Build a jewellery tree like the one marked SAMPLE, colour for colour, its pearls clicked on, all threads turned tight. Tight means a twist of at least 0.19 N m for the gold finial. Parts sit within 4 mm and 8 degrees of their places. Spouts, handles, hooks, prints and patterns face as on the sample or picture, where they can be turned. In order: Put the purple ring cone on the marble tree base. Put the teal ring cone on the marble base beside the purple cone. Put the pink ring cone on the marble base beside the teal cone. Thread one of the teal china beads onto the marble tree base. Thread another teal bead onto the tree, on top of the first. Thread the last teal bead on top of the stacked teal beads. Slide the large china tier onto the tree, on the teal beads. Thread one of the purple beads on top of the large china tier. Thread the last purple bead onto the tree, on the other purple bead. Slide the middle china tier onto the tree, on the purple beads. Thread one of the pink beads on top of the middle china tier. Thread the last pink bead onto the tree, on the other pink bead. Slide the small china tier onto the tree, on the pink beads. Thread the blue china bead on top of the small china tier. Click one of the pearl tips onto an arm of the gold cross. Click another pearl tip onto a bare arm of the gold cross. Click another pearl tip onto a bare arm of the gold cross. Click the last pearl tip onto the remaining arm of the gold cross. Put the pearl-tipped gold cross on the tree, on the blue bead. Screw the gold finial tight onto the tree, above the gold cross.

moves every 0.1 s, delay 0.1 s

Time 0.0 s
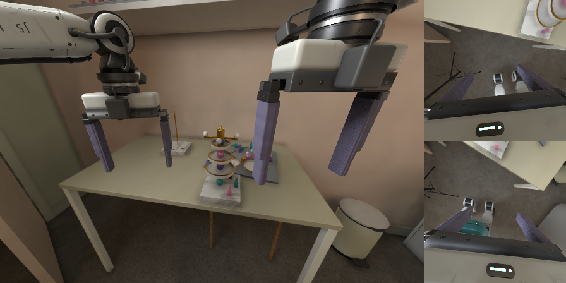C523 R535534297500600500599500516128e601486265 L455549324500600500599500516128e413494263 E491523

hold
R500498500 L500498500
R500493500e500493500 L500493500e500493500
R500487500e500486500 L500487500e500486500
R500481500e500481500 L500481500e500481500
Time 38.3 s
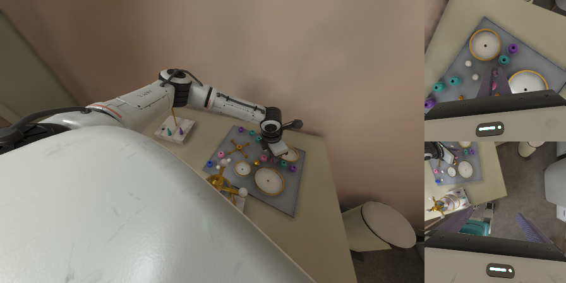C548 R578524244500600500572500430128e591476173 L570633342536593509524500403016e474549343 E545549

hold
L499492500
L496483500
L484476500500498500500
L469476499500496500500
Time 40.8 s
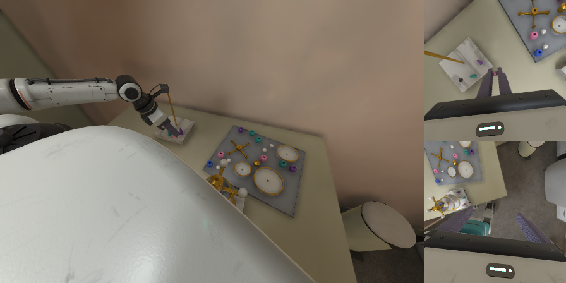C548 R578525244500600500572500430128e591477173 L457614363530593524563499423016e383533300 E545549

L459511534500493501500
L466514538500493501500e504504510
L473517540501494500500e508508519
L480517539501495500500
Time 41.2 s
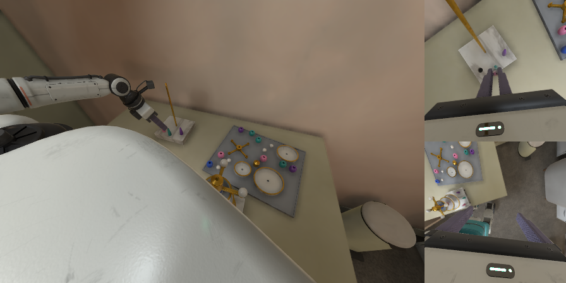C548 R578525244500600500572500430128e591476173 L440618378527593526571499429016e383533299 E545549

L487513530501496501500
L492509520501497501500
L496505510
hold
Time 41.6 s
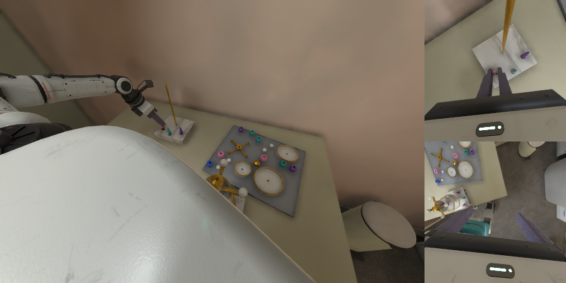C548 R578524244500600500572500430128e591476173 L434624390525593528574500433016e387535308 E545549

hold
hold
L501501500
L501503500
L500505499
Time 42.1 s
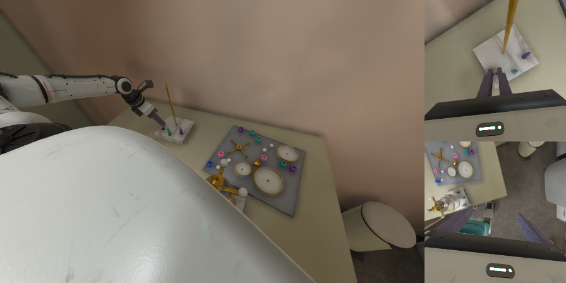C548 R578524244500600500572500430128e591476173 L434624390525593528574500433016e387535308 E545549

L500506499
L500506500
L500506500
L500505500
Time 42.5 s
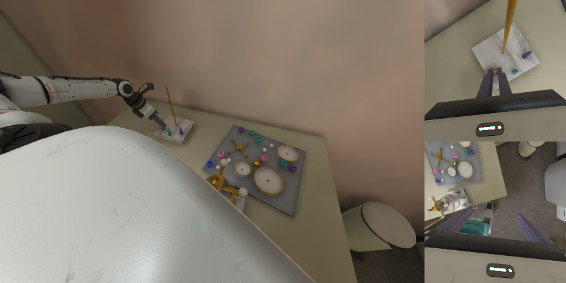C548 R578524244500600500572500430128e591476173 L434626390525593528574500433016e387535309 E545549

L501505500
L501506500
L500506500
L500504500500500500510
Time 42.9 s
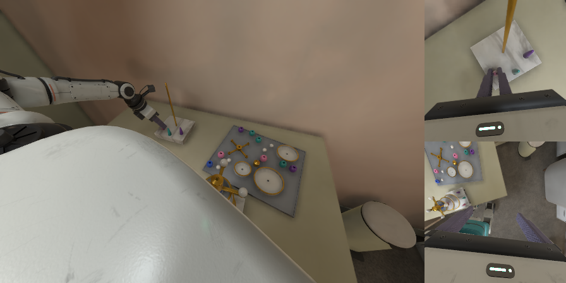C548 R578524244500600500572500430128e591476173 L434629390525593528574500433016e388535310 E545549

L500502500
L500501500
hold
hold
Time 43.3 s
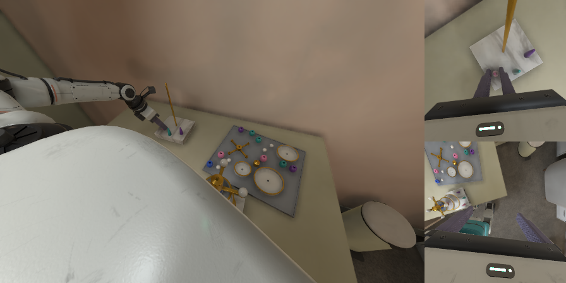C548 R578524244500600500572500430128e591476173 L434630390525593528574500433026e388535310 E545549

hold
hold
hold
L496494495
L491487490
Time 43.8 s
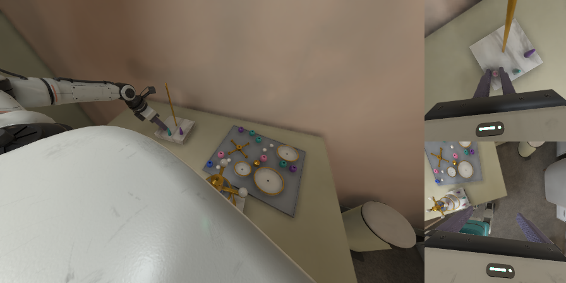C548 R578524244500600500572500430128e591476173 L434630390525593528574500433026e388535310 E545549

L486478482
L486471477500499500500
L501469476500498499500e487497471
L521473479500498499500e494498484
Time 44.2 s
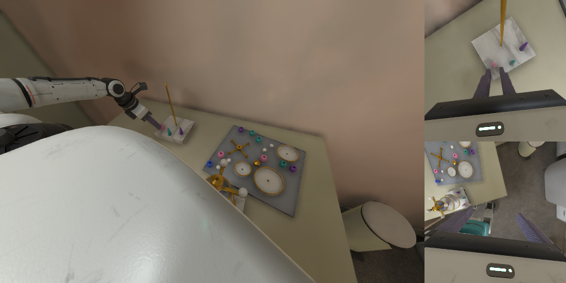C548 R578524244500600500572500430128e591476173 L429619382525593529575501434026e382533296 E545549

L539485489500498500500e502497505
L549497498500498500500e510502524
L554503503500498499500
L554505505500498499500
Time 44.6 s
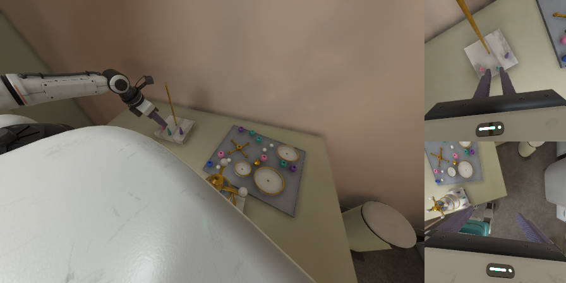C548 R578524244500600500572500430128e591476173 L444613378524592530577501436026e383532300 E545549

L554506505500498499500
L553506505501497499500
L552505504501497499500
L553505504501498499520
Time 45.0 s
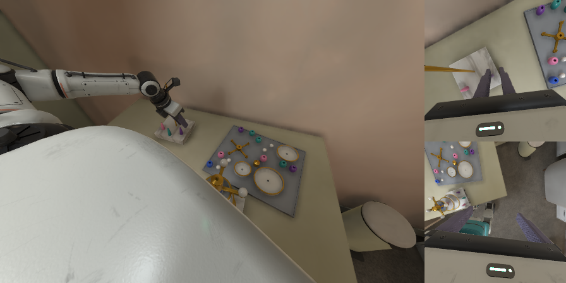C548 R578524244500600500572500430128e591476173 L471616380524592532580500440026e396535320 E545549

L553505505501498499500
L553505505501498499500
L553505505501498499500
L553505505501498499500e545504527
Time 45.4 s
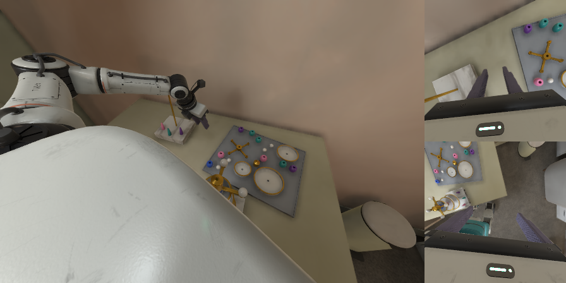C548 R578524244500600500572500430128e591476173 L491618382524591533581500442046e408537331 E545549

L553505505501497500500e546505523
L553504505e547507519
L552506504500498499500e548507515
L553506504501498499500e551505512
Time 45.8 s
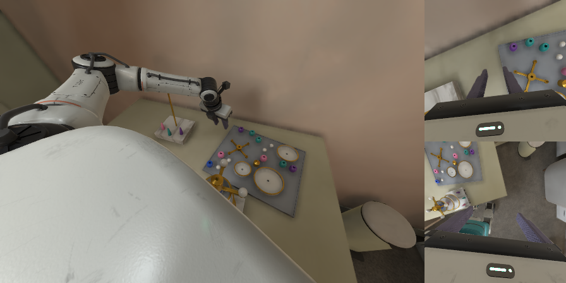C548 R578525244500600500572500430128e591476173 L514621384522591535583501445046e429540342 E545549

L552508502501498499500
L552508502501498499500
L549509501501498499500
L545509500501498499500
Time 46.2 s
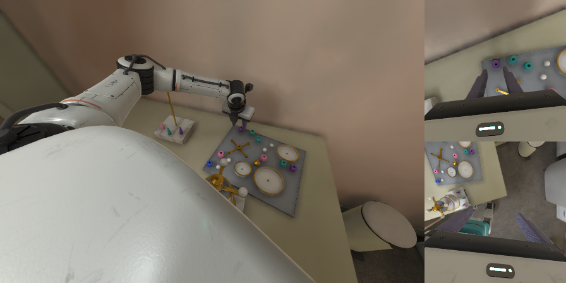C548 R578524244500600500572500430128e591476173 L538624386522591536585500448046e452543346 E545549

L534507499
L522505499501499499500
L511502500
hold
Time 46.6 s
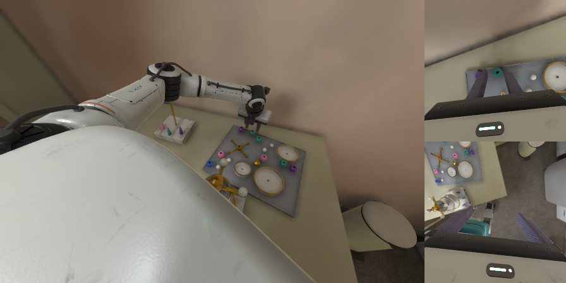C548 R578524244500600500572500430128e591476173 L553627386522590538587500450046e468546344 E545549

hold
hold
L499509500
L499516500
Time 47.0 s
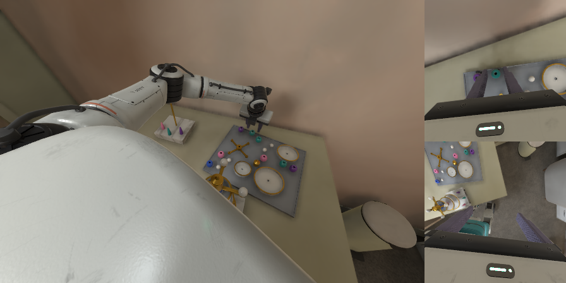C548 R578524244500600500572500430128e591476173 L554627386522590538587500450046e469546344 E545549

L500518500
L500515501500500500479
L500511500
hold
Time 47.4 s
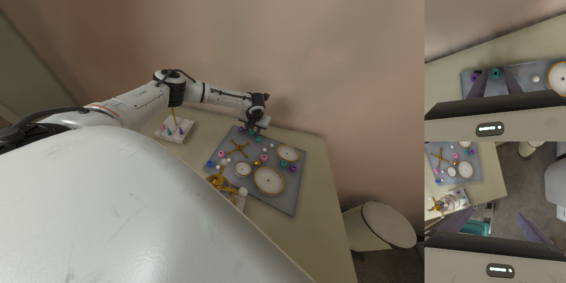C548 R578524244500600500572500430128e591476173 L554634386522590538587500450046e470550343 E545549

L500501500
hold
hold
L500501500500500500492
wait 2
L499493500e498494501
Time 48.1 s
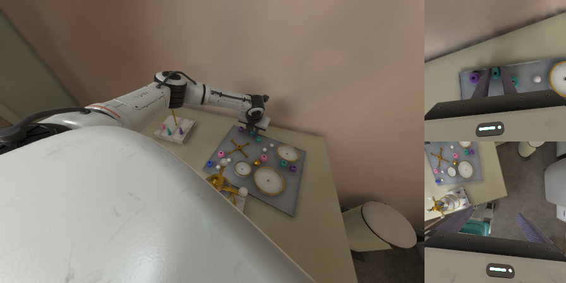C548 R578524244500600500572500430128e591476173 L554635386522590538587500450030e470551343 E545549

L496484500e494489503
L487474502e483485506
L477469503e472484507
L467466505e465482507
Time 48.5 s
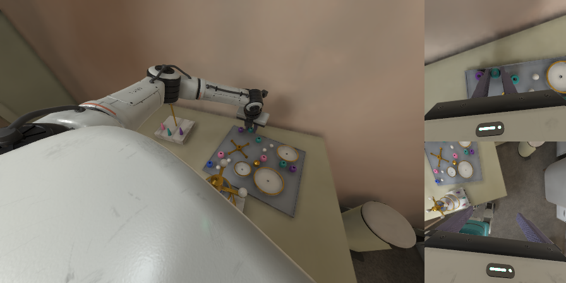C548 R578525244500600500572500430128e591477173 L548626386522590538587500450030e462545345 E545549

L462467504e459483504
L459469504500499501500e458483501
L459469505
L459471505
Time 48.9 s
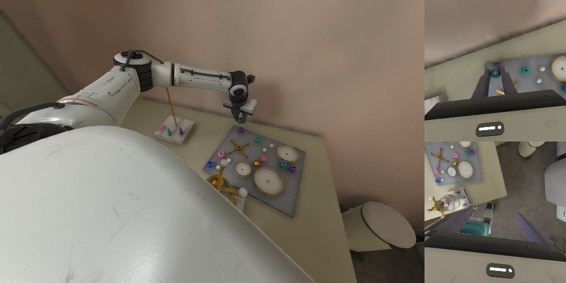C548 R578525244500600500572500430128e591476173 L533613388522590539587500451030e449539346 E545549

L459470505
L458470505
L459470505
L459470505
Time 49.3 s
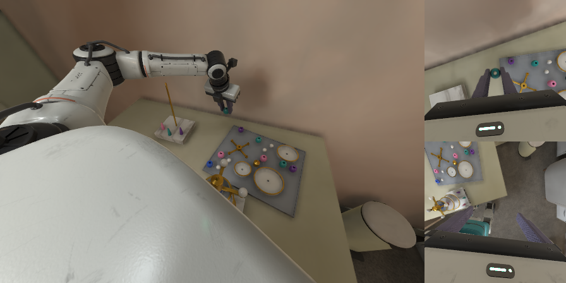C548 R578524244500600500572500430128e591476173 L513599390522590538587500451030e426534341 E545549

L459470505
L459471505500499500500
L459471505
L459470504
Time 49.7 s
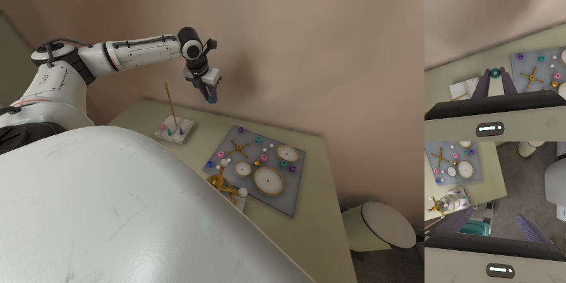C548 R578525244500600500572500430128e591476173 L497587392522590539587500451030e415533336 E545549

L459470504
L458471505
L457473506
L456475505
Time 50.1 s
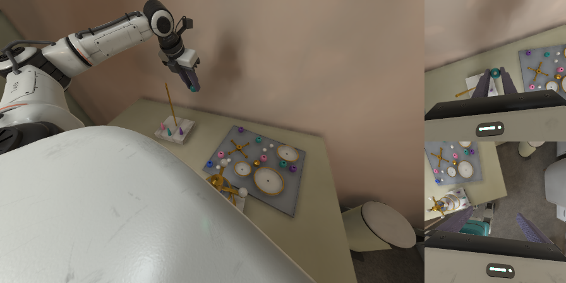C548 R578525244500600500572500430128e591476173 L478574394522590539587500451030e404533328 E545549

L455479505
L455485505500499501500
L458492505
L468497504500499500500
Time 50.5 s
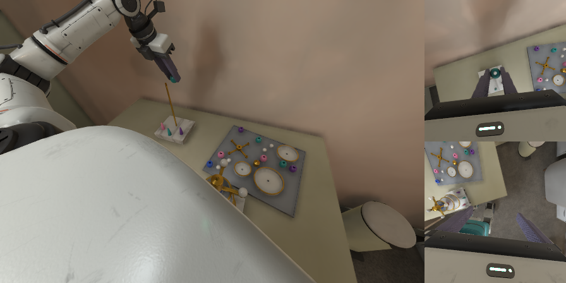C548 R578525244500600500572500430128e591476173 L458566396521590539588500452030e397534321 E545549

L479501503e495506492
L490501502
hold
hold
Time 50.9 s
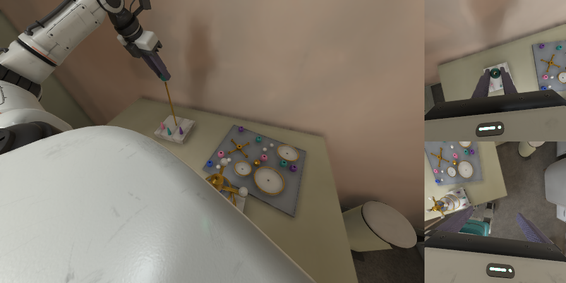C548 R578524244500600500572500430128e591476173 L450565397521590539588500452030e393535317 E545549

hold
L500504499
L501508499
L500512500
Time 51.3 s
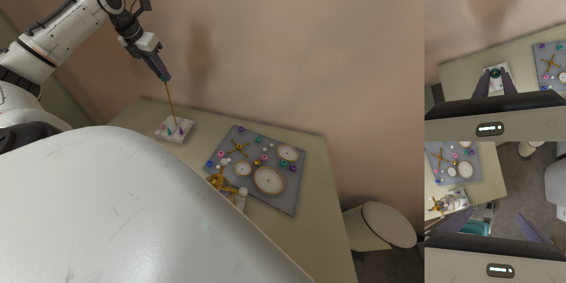C548 R578524244500600500572500430128e591476173 L451567397521590539588500452030e393535316 E545549

L500518500
L500530500
L500542500
L500549500e495503491
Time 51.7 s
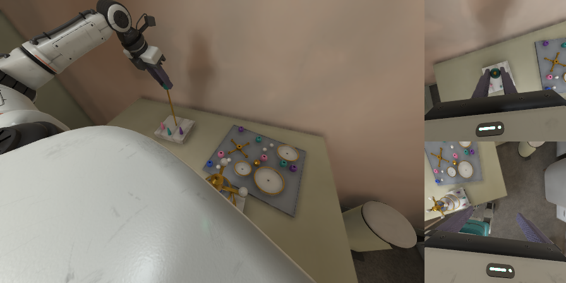C548 R578524244500600500572500430128e591476173 L451577397521590539588500452030e391536315 E545549

L500551500e497504494
L500551500
L500552499
L500553499
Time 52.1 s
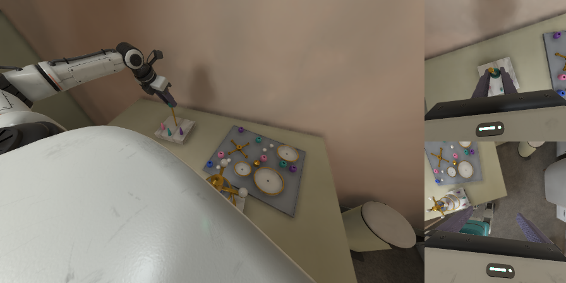C548 R578525244500600500572500430128e591476173 L451601397521590539588500452030e390537312 E545549

L500551500
L500545500
L500538500
L499528500
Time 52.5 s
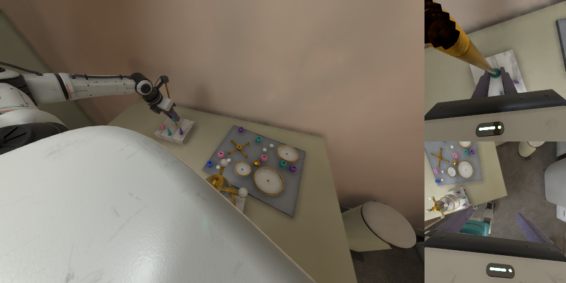C548 R578525244500600500572500430128e591476173 L451622397521590539588500452030e392536315 E545549

L499519500500500500510
L500510499
L500504500
hold
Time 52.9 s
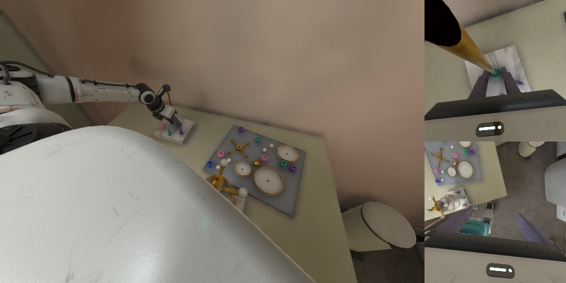C548 R578524244500600500572500430128e591476173 L451630397521590539588500452040e394536318 E545549

L500500500
hold
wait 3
L500492500
L499482498
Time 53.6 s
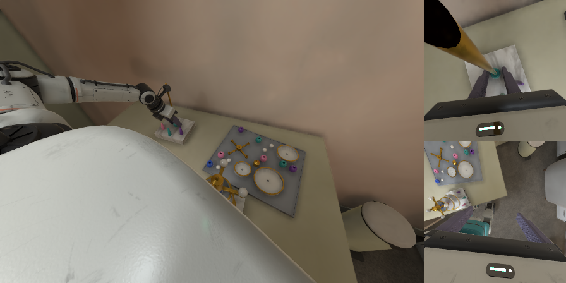C548 R578525244500600500572500430128e591476173 L451630397521590538588500452040e394536318 E545549

L495471492500501500500e488504483
L494466484500502500500e483505476
L501475473500504500500
L512489467500506500500
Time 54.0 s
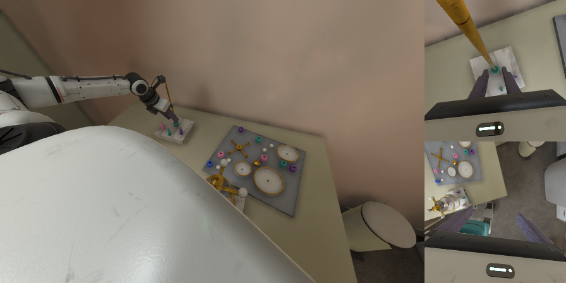C548 R578524244500600500572500430128e591477173 L449617392522590539587500451040e389537311 E545549

L530499474500506500500
L546504484499506500500
L554507491499505500500
L554507494500504500500
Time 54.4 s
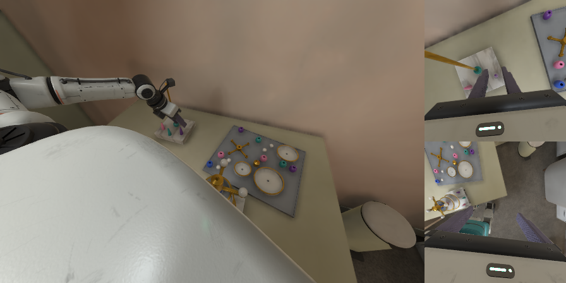C548 R578525244500600500572500430128e591476173 L467617381525590536582500442040e392536315 E545549

L554506494500505500500
L553506495500505500505
L553506495500504500500
L553506495500504500500
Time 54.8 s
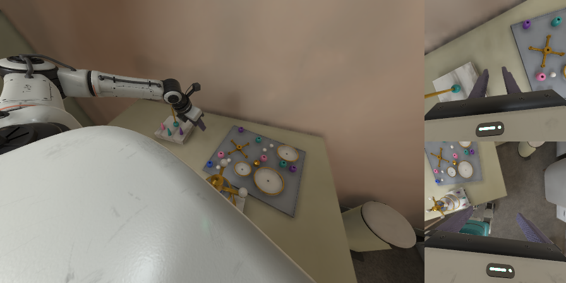C548 R578525244500600500572500430128e591476173 L488620380527590534578501438042e402536326 E545549

L553506495500505499500e541499528
L553506495500505499500e544498524
L553504495500505500500e545499521
L553506494500505500500e548501518
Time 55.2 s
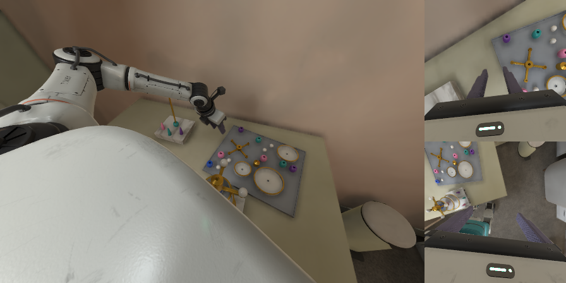C548 R578525244500600500572500430128e591476173 L514623377529590532573500432045e426536341 E545549

L553506495500504499500
L553506495500504499500
L553505495500505500500
L553505495500505500500
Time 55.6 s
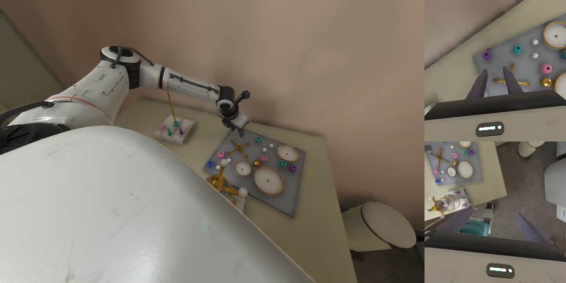C548 R578524244500600500572500430128e591476173 L538625375532590529568500427045e447538346 E545549

L550506495500504499500
L546505496501504499500
L535503497501503500500e532503496
L524501498500502500500e521500496
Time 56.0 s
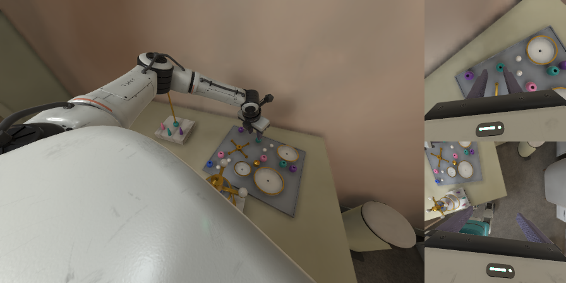C548 R578525244500600500572500430128e591476173 L556628373533590528564500423045e462540346 E545549

L511501499500501499500e509501498
Le501499500
hold
L500499501
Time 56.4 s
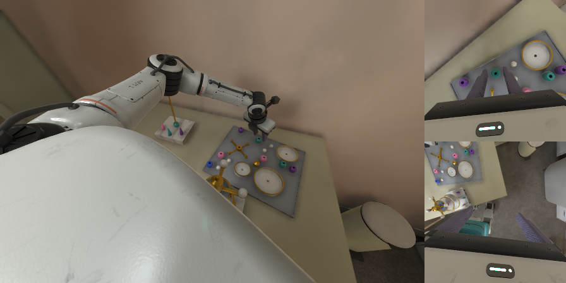C548 R578525244500600500572500430128e591476173 L561628373534590527563500422045e468541345 E545549

L500500501
L500507500
L500515500
L500517501
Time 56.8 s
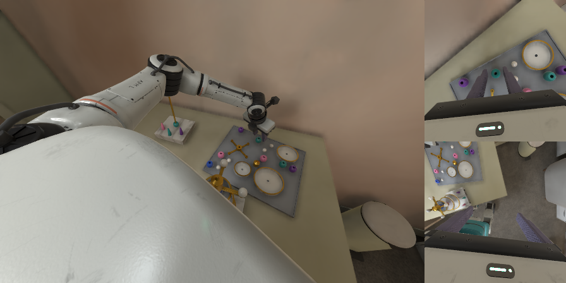C548 R578525244500600500572500430128e591477173 L561630373534590528563500422045e468541345 E545549

L500515500500500500479
L500510500
hold
L500501500
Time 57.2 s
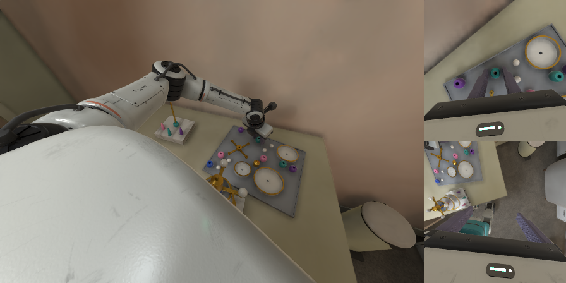C548 R578525244500600500572500430128e591477173 L560636373534590528563500422032e470545344 E545549

hold
hold
L500500500500500500493
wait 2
L499492500
L496483501
L485473504500498500500
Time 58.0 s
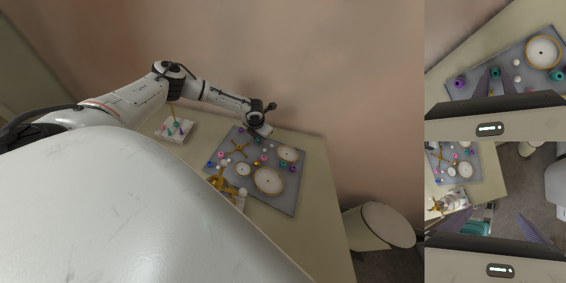C548 R578525244500600500572500430128e591477173 L560635373534590528563500422030e469544344 E545549

L473468506500497500500
L465466508500496500500
L460468509500496500500e459481503
L457470509500496500500
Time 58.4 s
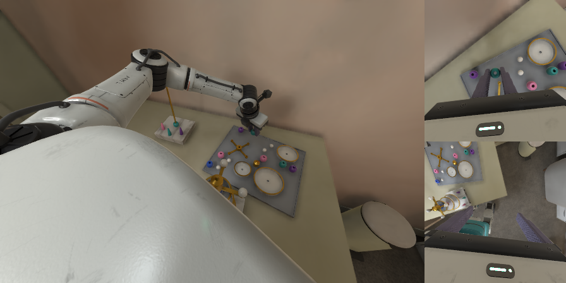C548 R578525244500600500572500430128e591477173 L548620376533590530567500426030e452535346 E545549

L456471509499495501500
L456471510499495501500
L456471510500495501500
L456470510500495500500
